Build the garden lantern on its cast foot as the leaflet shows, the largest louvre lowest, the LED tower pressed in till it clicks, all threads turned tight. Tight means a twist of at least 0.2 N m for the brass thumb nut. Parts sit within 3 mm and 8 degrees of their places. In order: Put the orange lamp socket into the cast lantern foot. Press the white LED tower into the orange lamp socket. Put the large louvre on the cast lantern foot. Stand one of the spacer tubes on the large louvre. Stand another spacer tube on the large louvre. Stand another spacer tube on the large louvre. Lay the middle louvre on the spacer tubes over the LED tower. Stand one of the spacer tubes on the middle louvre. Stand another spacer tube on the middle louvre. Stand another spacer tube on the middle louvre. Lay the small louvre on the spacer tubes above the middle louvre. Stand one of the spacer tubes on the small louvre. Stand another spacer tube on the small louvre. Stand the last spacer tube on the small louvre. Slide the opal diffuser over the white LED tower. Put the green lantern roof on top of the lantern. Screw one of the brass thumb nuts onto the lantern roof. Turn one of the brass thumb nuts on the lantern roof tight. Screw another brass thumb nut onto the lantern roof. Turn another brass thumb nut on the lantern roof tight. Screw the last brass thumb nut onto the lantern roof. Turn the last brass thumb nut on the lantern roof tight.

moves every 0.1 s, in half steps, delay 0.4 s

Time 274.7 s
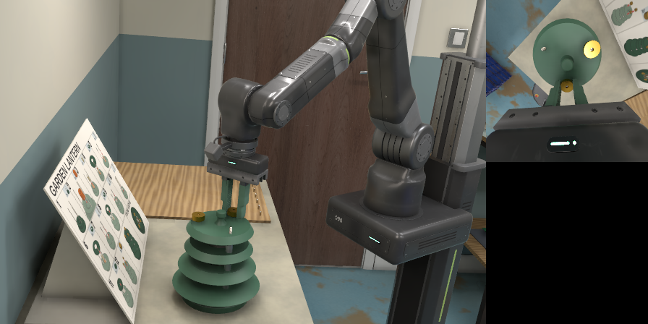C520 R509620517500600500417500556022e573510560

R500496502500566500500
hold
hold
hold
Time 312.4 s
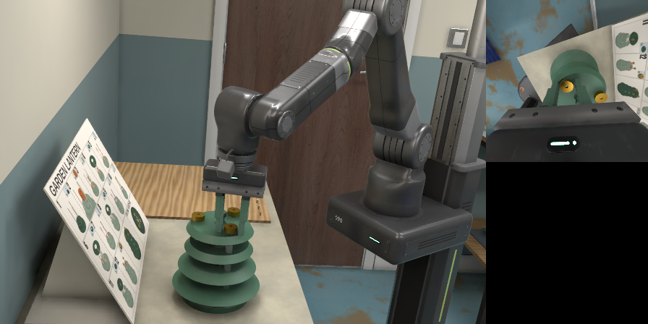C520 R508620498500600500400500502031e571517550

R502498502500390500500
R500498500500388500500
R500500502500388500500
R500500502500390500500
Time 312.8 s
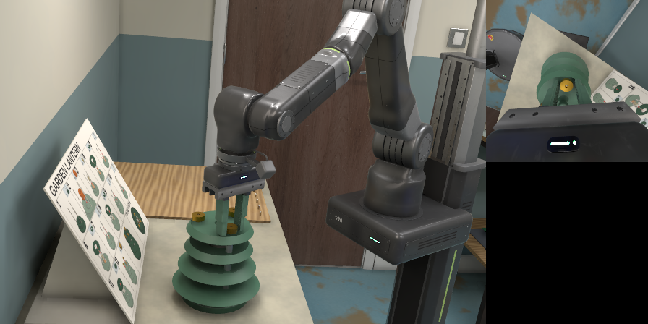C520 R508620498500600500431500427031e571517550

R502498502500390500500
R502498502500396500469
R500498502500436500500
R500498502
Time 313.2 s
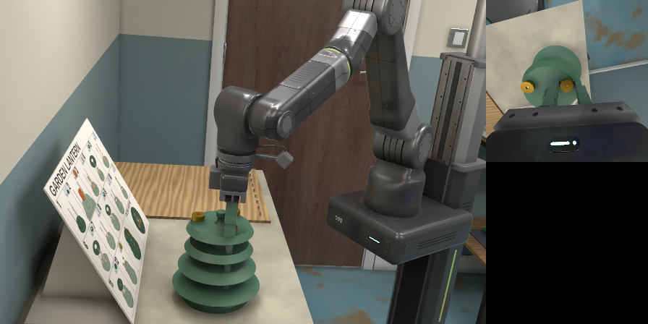C520 R508620498500600500508500400031e571517550

hold
hold
hold
hold
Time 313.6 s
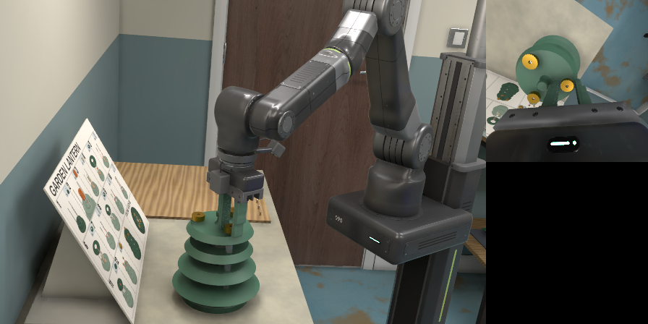C520 R508620498500600500562501422026e571517550

R501498504498548500500
R501498504498594500500
R501498504500610500500
R500498502500612498500
R502498502500612500500
R502498502500610500500
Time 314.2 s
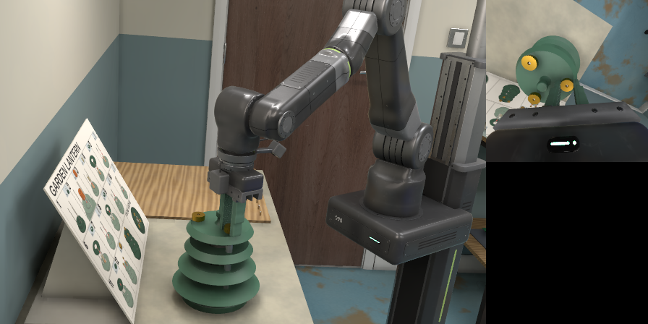C520 R508620498500600500551500414024e571516550

R500498502500610500500
R500498502500612500500
R500498500500612500500
R500498500500612500500
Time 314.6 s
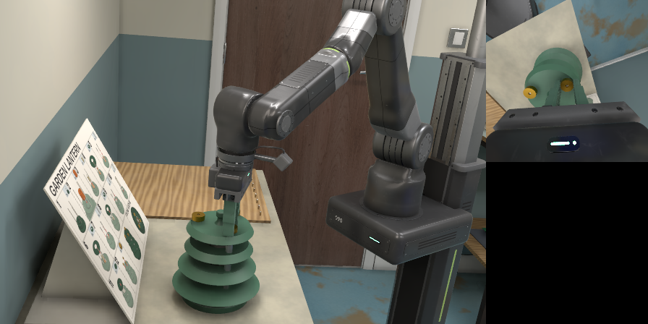C520 R508620498500600500470500405024e571516550

R500498500500612500500
R500498500500610500500
R500498500500610500500
R498498500500612500500
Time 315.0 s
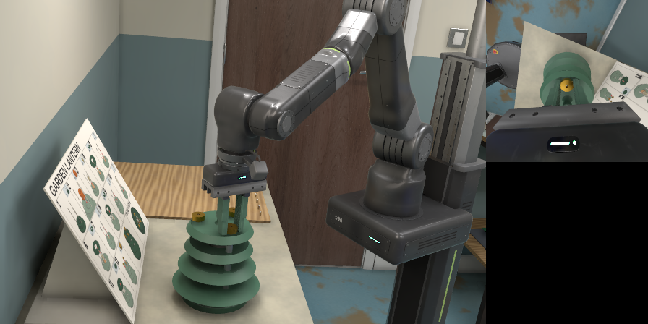C520 R508620498500600500409500458023e571517550

R498498500500612502500
R498498500500612502500
R498498500500612502500
R498498502498604502500
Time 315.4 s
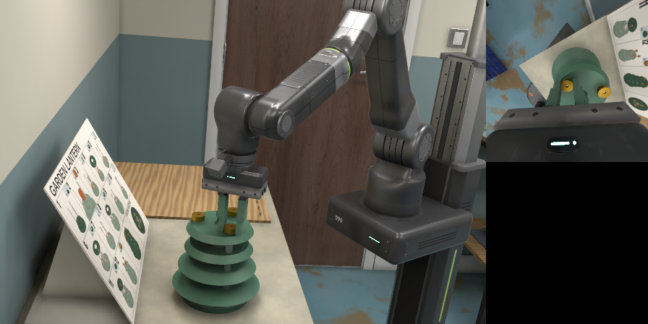C520 R508620498500600500408500539022e570517550

R498498502498566502500
R498498502500526500500
R498498502500506500500
hold
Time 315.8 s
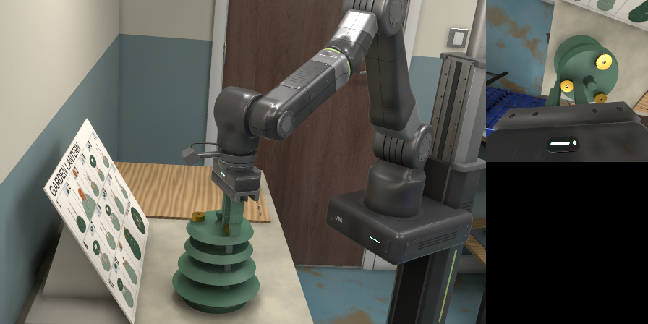C520 R508620498501600501467500595022e570517550

R498498502500506502500
R498498502500536502500
R498498502500566502500
R498498502500582502500
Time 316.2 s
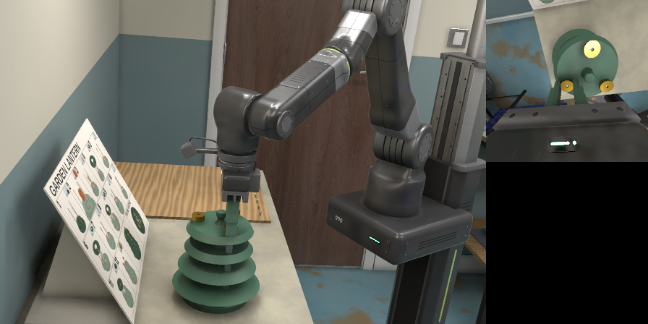C520 R508620498501600500496500600022e570517550

R498498502500586502500
R498498502498586500500
R498498502498586500500
R500498502500586500500
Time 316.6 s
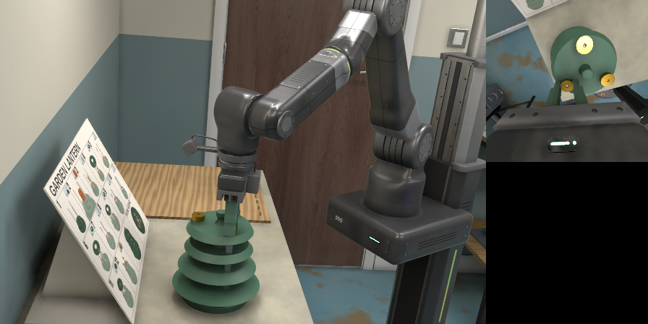C520 R508620498500600500521500598022e570517550

R502498500500578502500
R502498500500550502500
R500498500
hold
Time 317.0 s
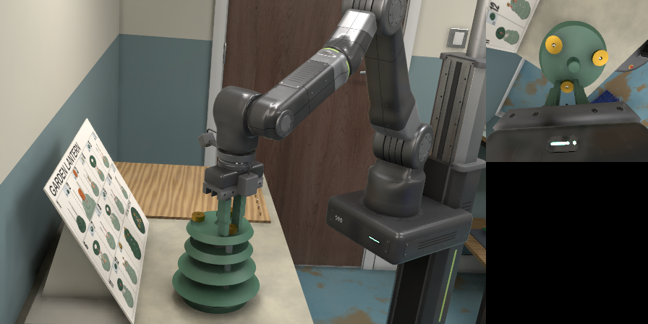C520 R508620498500600500575500567024e570517550

hold
R500498500500528500500
R500498500500556500500
R500498500498570500500
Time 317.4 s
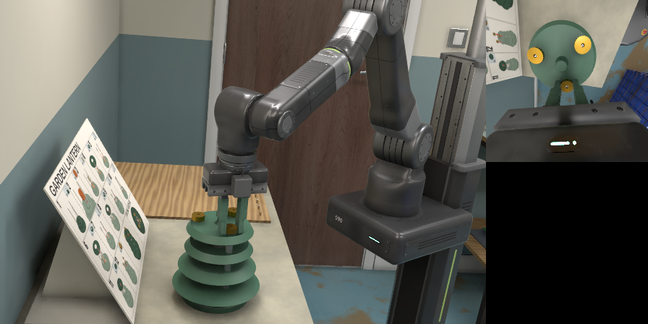C520 R508620498500600500594500534022e571517550

R498498502498568500500
R499498504500542500500
R500498502500516502500
hold
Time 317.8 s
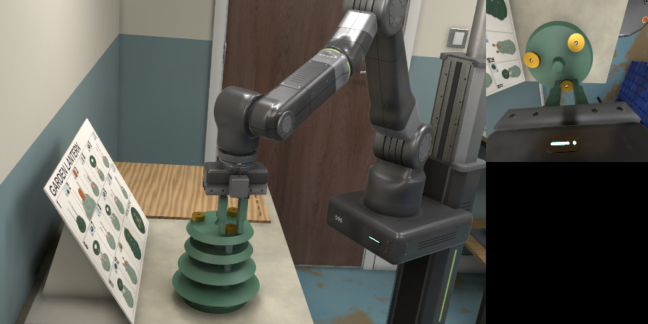C520 R508620498500600501599500515023e570517550

hold
hold
R498498502500500500510
hold
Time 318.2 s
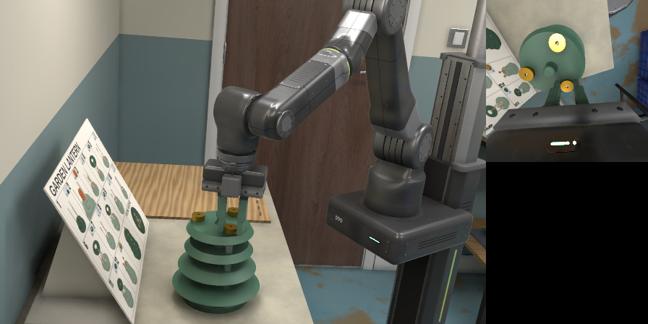C520 R508620498500600500599500483024e571517550

hold
hold
R502498502
hold
hold
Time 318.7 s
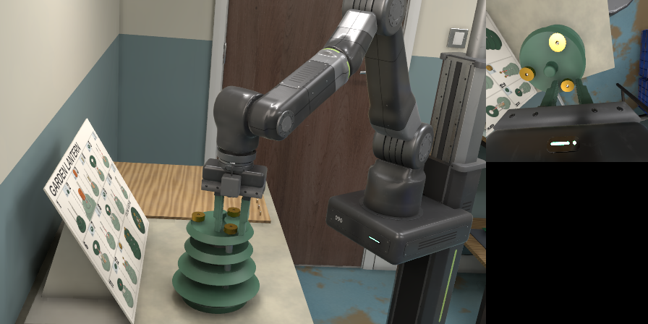C520 R508620498500600500598500483034e570517550

hold
R502474502
R502446502500498500505
R505422505500492500500
R507412509500484500522
R515414518500466500500
R522424523500448500518
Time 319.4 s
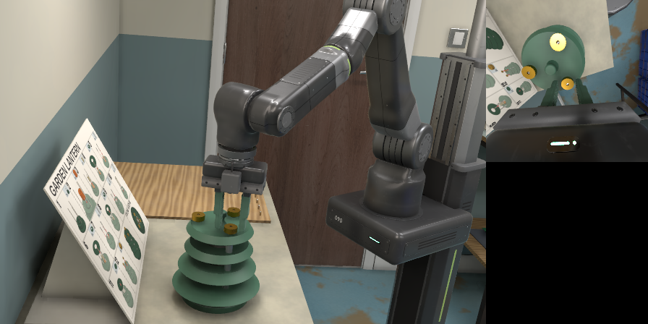C520 R508616498500600500599500483034e571516550

R529442528500436500500
R531460530500432500518
R529474530500432500500
R527484528500436500508
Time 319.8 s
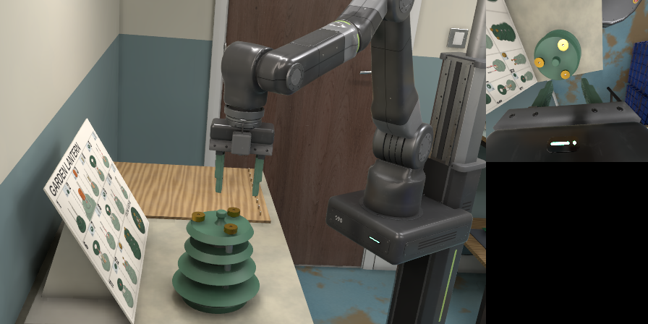C520 R511597501500600500600500508074e578509558

R522490523500450498500
R517494516500464498503
R510498511500476500500
R507498507500486500503
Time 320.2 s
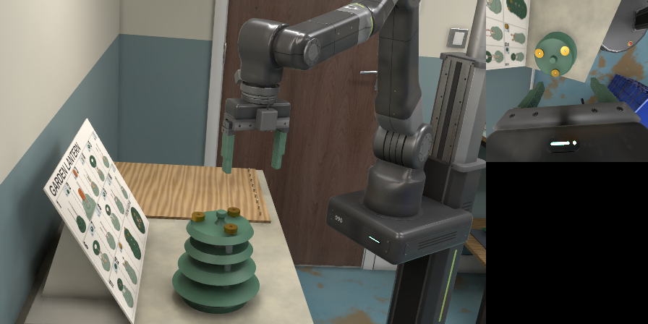C520 R516591506499600500586501550101e582504564

R507498507502490500500
R507498507502490500503
R507498505500490500500
R505498505498490500500
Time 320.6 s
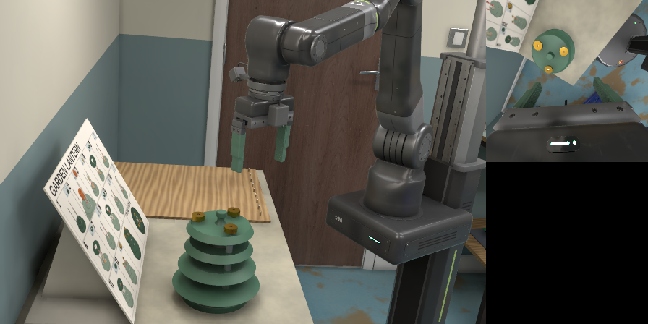C520 R519590509500600499571500570107e585502567

hold
hold
hold
hold
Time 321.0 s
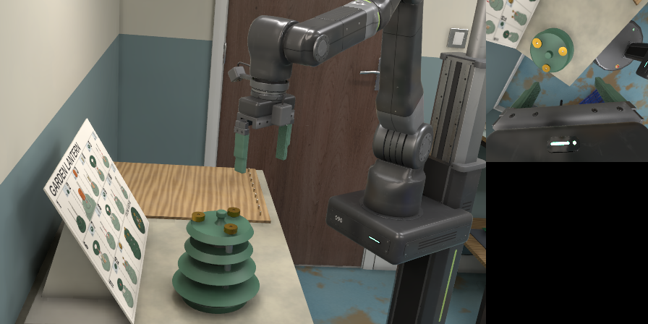C520 R520590510500600500566500575110e586502568

hold
hold
hold
hold
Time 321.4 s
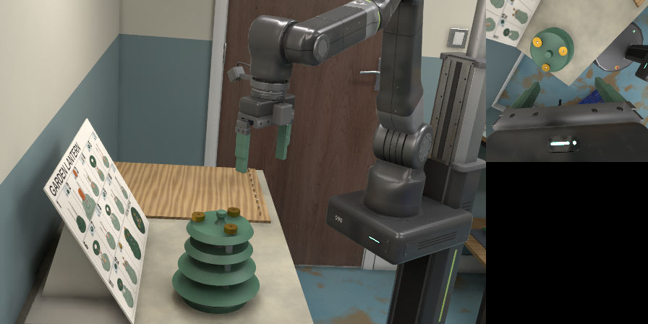C520 R520590510500600500564500577110e586501568

hold
hold
hold
hold
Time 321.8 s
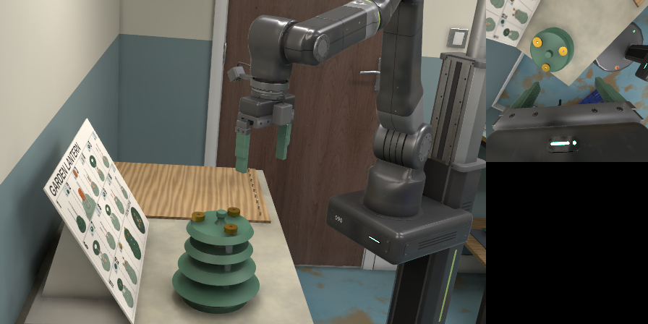C520 R520590510500600500564500576110e586501568

done
